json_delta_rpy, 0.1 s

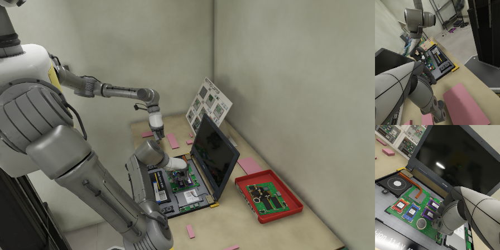R 454 -48 879, 0 0 -100, 97 -22 0, 0, tips 16 37 133, 18 56 136, 6 47 80, -11 43 71. L 473 233 922, 0 0 -100, 22 98 0, 29, tips 15 -19 122, 16 -82 123, 7 -47 80, -11 -43 71. Base. Camera 153 -720 1602, 40 75 -52, 86 -50 -6

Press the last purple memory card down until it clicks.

{"right": {"position": {"x": -0.4, "y": 0.2, "z": -3.8}}, "left": {"grip": 0.29}}
